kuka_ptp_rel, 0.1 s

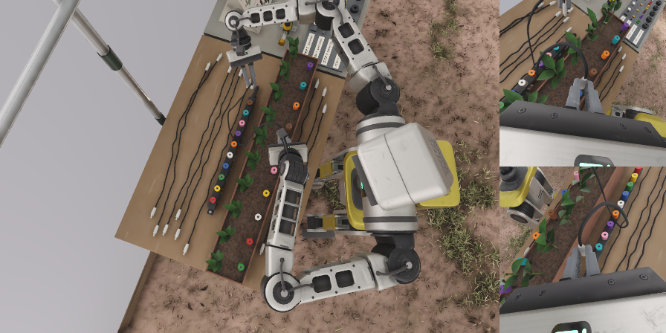R joints 95 70 -107 72 -42 95 -108, 403 -369 188, -24 67 -70, 95 30 -3, 11. L joints 96 15 -94 119 -101 45 25, 300 -144 234, 3 -67 -74, -100 -8 3, 10. Torso joints 477. Base. Camera 411 129 1135, 0 -20 -98, -100 1 0

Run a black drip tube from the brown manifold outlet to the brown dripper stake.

R: PTP_REL {A1 -3.66, A2 -2.53, A3 0.18, A4 -3.65, A5 2.11, A6 -0.15, A7 -3.60}
R: GRIP(0.0)
L: PTP_REL {A1 -3.10, A2 -2.42, A3 -0.52, A4 -1.23, A5 -6.02, A6 -2.25, A7 1.86}
L: GRIP(0.1)
